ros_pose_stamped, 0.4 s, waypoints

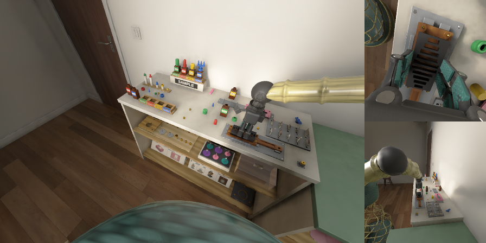R 646 -225 53, 1 0 -100, 94 -34 1, 58. Base. Head 10 45. Camera 130 13 593, 69 12 -71, 17 -99 0
pose: {position: {x: 0.6462, y: -0.2246, z: 0.0534}, orientation: {x: 0.818, y: 0.575, z: 0.003, w: 0.003}}
gripper: {position: 0.0583}
base: {forward: 0.0000, left: 0.0000, turn_left: 0.000}
head: {pan: 0.168, tilt: 0.791}

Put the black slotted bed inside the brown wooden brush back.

pose: {position: {x: 0.6463, y: -0.2250, z: 0.0489}, orientation: {x: 0.818, y: 0.575, z: 0.003, w: 0.002}}
gripper: {position: 0.0485}
base: {forward: 0.0001, left: 0.0000, turn_left: 0.000}
